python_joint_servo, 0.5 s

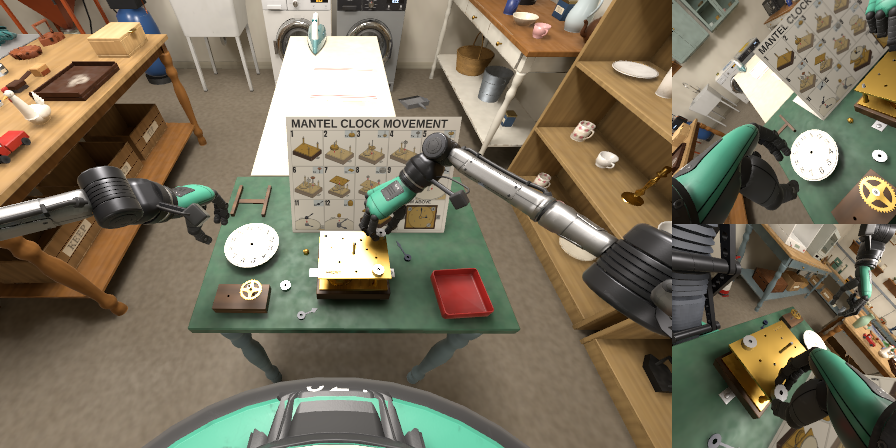R joints 51 32 -61 72 94 -77 -82, 464 -103 970, 2 1 -100, -33 94 0, 17, tips 15 29 124, 24 61 125, 6 61 125, -10 43 56, -22 41 51. L joints 64 78 -87 122 45 -45 47, 426 252 1032, 1 1 -100, -97 25 0, 36, tips 15 -21 124, 23 -72 125, 6 -72 125, -10 -40 66, -22 -40 60. Torso joints 436. Base. Head 0 52. Camera 76 0 1489, 62 0 -78, 0 -100 0
right.servo_j([0.895, 0.560, -1.070, 1.257, 1.647, -1.343, -1.436])
right.gripper.move(0.017)
right.move_thumb(0.015, 0.029, 0.124)
right.move_index(0.024, 0.061, 0.125)
right.move_middle(0.006, 0.061, 0.125)
right.move_ring(-0.010, 0.043, 0.056)
right.move_little(-0.022, 0.041, 0.051)
left.servo_j([1.123, 1.359, -1.521, 2.137, 0.791, -0.790, 0.816])
left.gripper.move(0.036)
left.move_thumb(0.015, -0.021, 0.124)
left.move_index(0.023, -0.072, 0.125)
left.move_middle(0.006, -0.072, 0.125)
left.move_ring(-0.010, -0.040, 0.066)
left.move_little(-0.022, -0.040, 0.060)
torso.move(0.436)
base.move(0.000, 0.000, 0.000)
head.move(0.002, 0.899)

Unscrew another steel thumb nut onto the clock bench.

right.servo_j([0.792, 0.724, -1.064, 1.538, 1.474, -1.001, -0.829])
right.gripper.move(0.025)
right.move_thumb(0.015, 0.024, 0.124)
right.move_index(0.024, 0.066, 0.125)
right.move_middle(0.006, 0.066, 0.125)
right.move_little(-0.021, 0.041, 0.052)
left.servo_j([1.122, 1.359, -1.522, 2.134, 0.792, -0.786, 0.815])
base.move(0.000, 0.000, -0.001)
head.move(0.000, 0.898)
